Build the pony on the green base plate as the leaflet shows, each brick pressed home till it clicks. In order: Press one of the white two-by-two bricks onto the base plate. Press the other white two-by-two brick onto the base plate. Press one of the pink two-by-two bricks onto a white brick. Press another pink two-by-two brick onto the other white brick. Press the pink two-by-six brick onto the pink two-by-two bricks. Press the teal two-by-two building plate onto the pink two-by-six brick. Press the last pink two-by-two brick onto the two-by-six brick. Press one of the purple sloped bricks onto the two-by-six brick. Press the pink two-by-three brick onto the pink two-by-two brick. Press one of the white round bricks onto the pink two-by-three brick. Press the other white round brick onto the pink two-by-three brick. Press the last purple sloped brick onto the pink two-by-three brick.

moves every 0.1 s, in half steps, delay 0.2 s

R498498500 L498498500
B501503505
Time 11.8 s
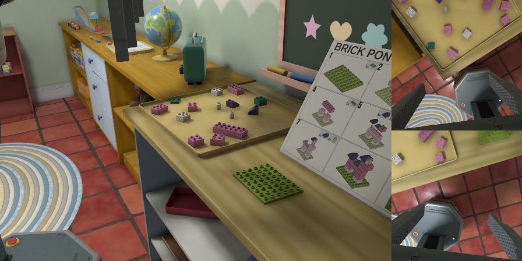C524 R466542446500600500503500400128e449488365 L460534530500600500503500400128e433481609

B505510517
B510519533
B513528548
B516535560
B518539566
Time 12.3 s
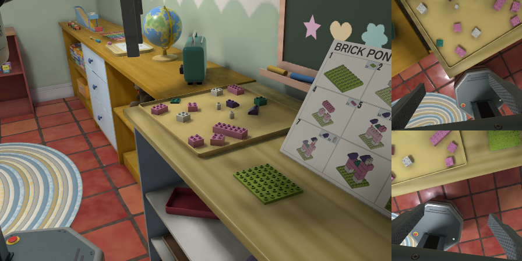C524 R470542460500600501510501401128e456488374 L458534542500600501510501401128e428481617

B518540568
B516538565
B515534558
B512527547
B508518532
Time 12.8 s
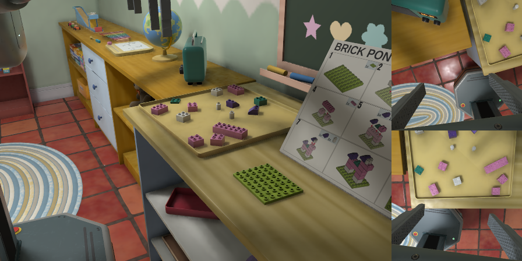C524 R478542519500600500536500407128e488487436 L445535596500600500536500407128e394481662

B504508515
hold
hold
hold
hold
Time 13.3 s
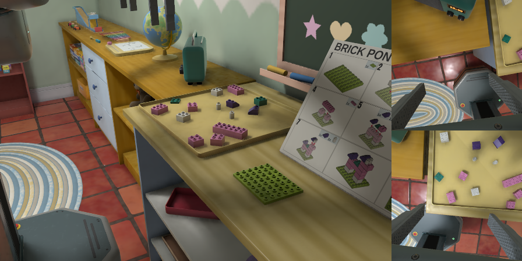C524 R478542531500600500541500409128e493487449 L440534605500600500541500409128e386480669

hold
hold
hold
hold
R514504513500496500460
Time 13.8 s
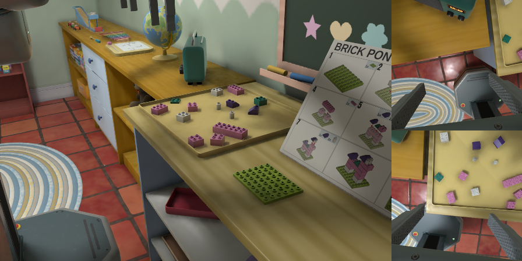C524 R477542532500600500541500409128e493488449 L440535607500600500541500409128e385481669

R531514533500492500460
R548538551500490500460
R556560557500490500460
R558574558501490498472
R556580557501490498500
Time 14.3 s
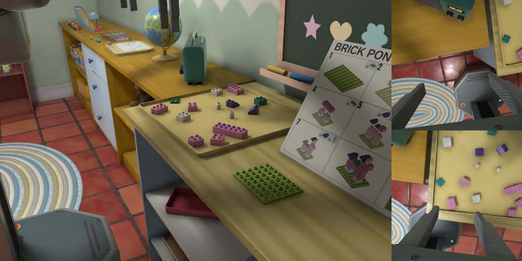C524 R483546538499600500545500411056e494490453 L440534606500600500541500409128e386481669

R556582557501490498500
R554582556501490498500
R556582557501490498500e502544555
R556582557501490498500e501542557
R556584557503488499500
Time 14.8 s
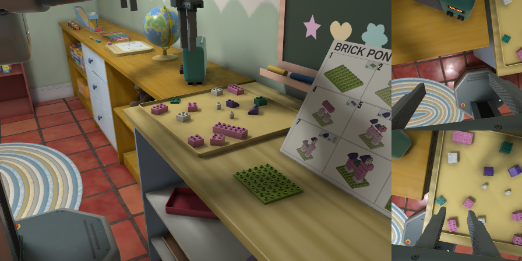C524 R498566552499600499552500415043e496503468 L440534606500600500541500409128e386481669

R556582557503488497500
R557584555502490496500
R557584555502490496500
R553586554501490498500
R548584549501490498500
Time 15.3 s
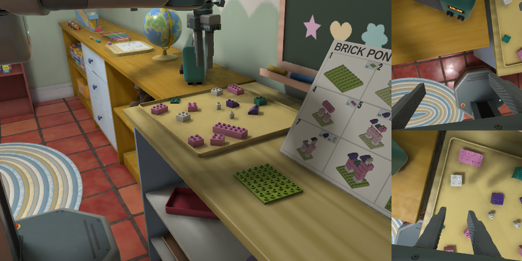C524 R510585565499600499559500420043e495512481 L440534606500600500541500409128e386481669

R536572537501490498500
R525558524502490496500
R512534512503492497500
hold
hold
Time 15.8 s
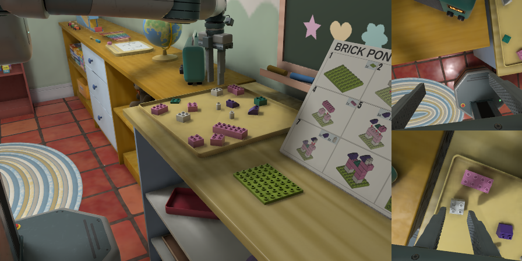C524 R518600573499600499565500424043e492521492 L440534606500600500541500409128e386481669

hold
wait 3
R499496497
hold
hold
hold
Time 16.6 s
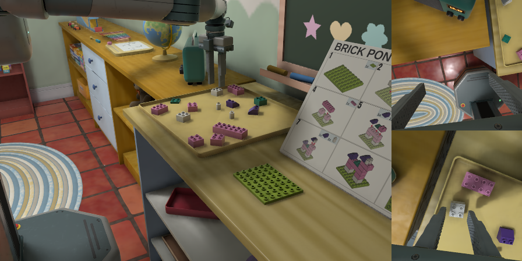C524 R518600573500600500566500425043e492521492 L440534606500600500541500409128e386481669

R498516499
R500534500
R499542497
R499532497
R499518497
hold
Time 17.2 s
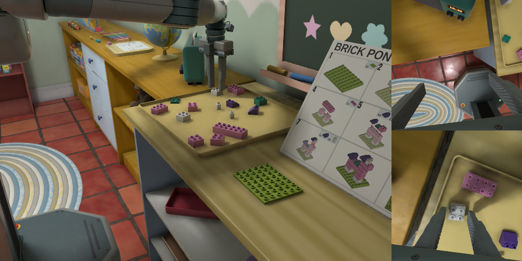C524 R518605573500600500566500425043e491524493 L440534606500600500541500409128e386481669

R498500499498500499500
R498498499498500499460
R498496499500500500460
R499498497500500500469
hold
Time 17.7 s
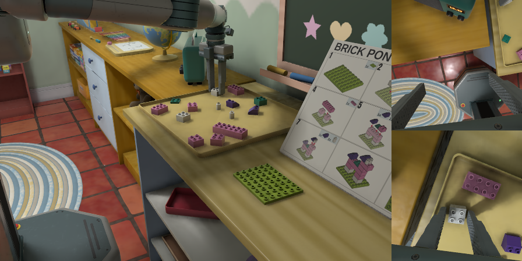C524 R518608573500600499566499425030e491525494 L440534606500600500541500409128e386481669

R499498497
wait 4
R500470491
R501444478500502500500
R506432446502514501500
R510442411502528501500
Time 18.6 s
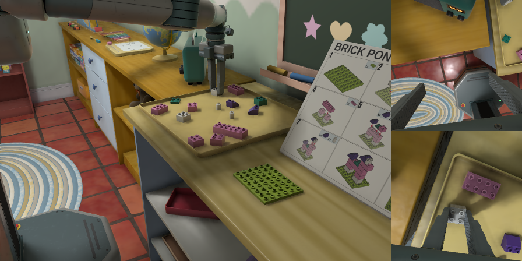C524 R518605572500600499566499425030e492523492 L440535606500600500541500409128e386481669

R515462380500538500500
R517478370500542500500
R517490366499544502500
R516496367499544502500
R516500367499544502500
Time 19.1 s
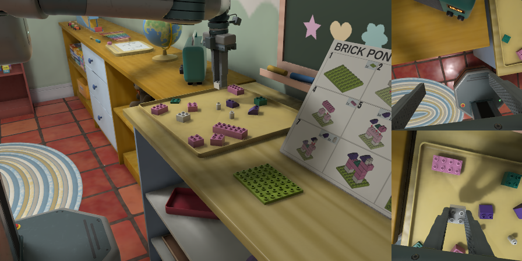C524 R521596554501600500549500413030e495518473 L440534606500600500541500409128e386481669

R516500367499542502500
R516500367500542500500
R516500367500542500500
R516500367498542499500
R516500367499542502500
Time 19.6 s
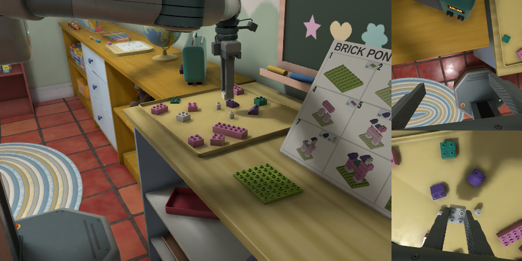C524 R526596522500600500514500401030e492518441 L440534606500600500541500409128e386481669

R516500367499544502500e469490410
R515500369500544500500
R517500370498542499500
R517498370498542499500
R515500369500542500500
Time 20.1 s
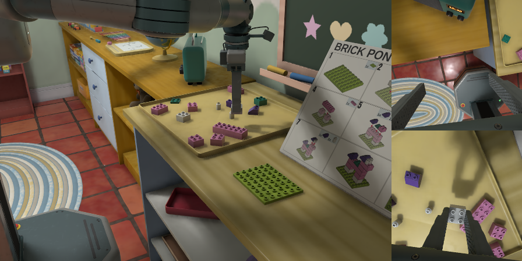C524 R529596495500600500484500401030e486516422 L441534606500600500541500409128e386481669

R516500367500544500500
R516500367498542499500
R517498370498542499500
R517498370498542499500
R517500370500544500500e462490453
